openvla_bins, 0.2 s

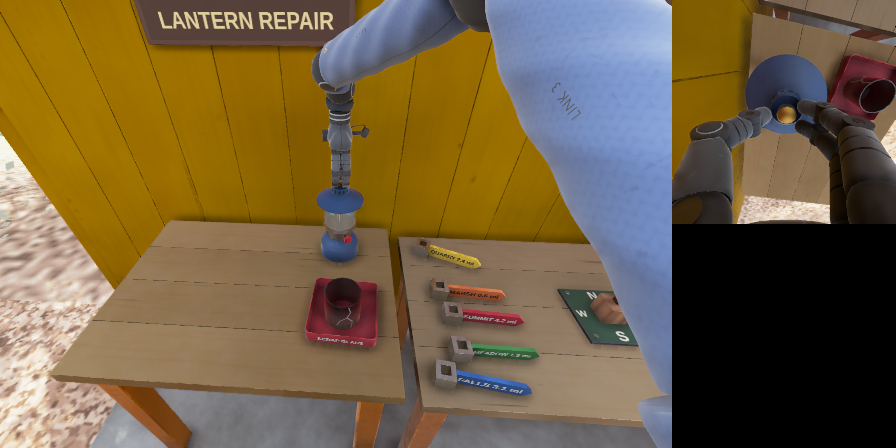R 11 -148 952, 1 77 63, 6 63 -77, 33, tips 0 -28 177, 15 27 179, -15 27 178. Camera 801, 0 -78 -63

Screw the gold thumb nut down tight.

128 128 128 128 128 128 31 128 135 128 128 120 128 128 120 128
